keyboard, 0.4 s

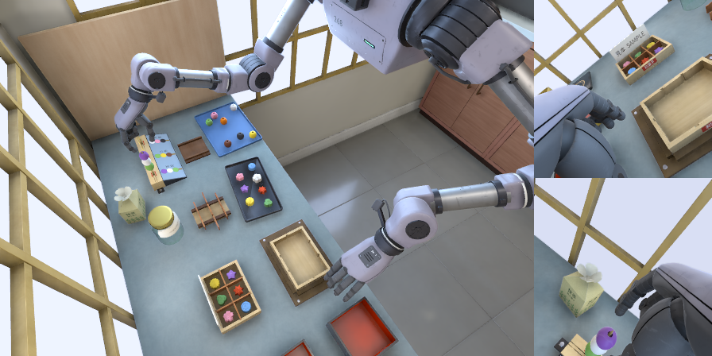R -398 671 630, 7 99 -11, -79 -1 -61, 30, tips 15 16 125, 23 77 126, 5 44 70, -11 40 63, -27 39 55. L 193 747 257, 0 100 0, 89 0 47, 96, tips 15 12 123, 26 -105 124, 5 -106 125, -16 -106 122, -40 -102 103. Base. Camera 1654, -1 81 59, 100 2 0

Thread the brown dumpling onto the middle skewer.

R> d78 f26 w50 k2 e2 l1 middle 0 0 2 ring 0 0 1 little 0 -1 3
